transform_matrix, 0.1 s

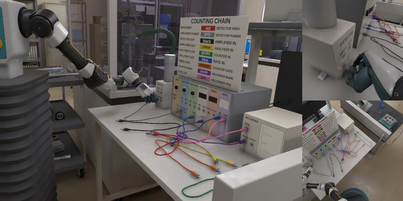R 383 -668 832, 28 -40 -88, -82 -57 0, 6, tips 19 32 107, 18 60 109, 6 46 62, -10 43 55, -22 42 51. Base. Camera -1114 -637 1266, 96 -1 -27, 0 -100 3
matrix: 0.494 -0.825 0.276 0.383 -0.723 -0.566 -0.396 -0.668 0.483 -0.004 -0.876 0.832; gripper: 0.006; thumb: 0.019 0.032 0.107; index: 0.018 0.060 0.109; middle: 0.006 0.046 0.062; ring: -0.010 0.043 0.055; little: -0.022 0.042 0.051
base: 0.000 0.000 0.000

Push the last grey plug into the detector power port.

matrix: 0.493 -0.825 0.277 0.384 -0.723 -0.565 -0.397 -0.671 0.484 -0.005 -0.875 0.833; gripper: 0.000; thumb: 0.019 0.036 0.105; index: 0.019 0.053 0.105; middle: 0.007 0.046 0.062; ring: -0.011 0.043 0.056; little: -0.021 0.041 0.052
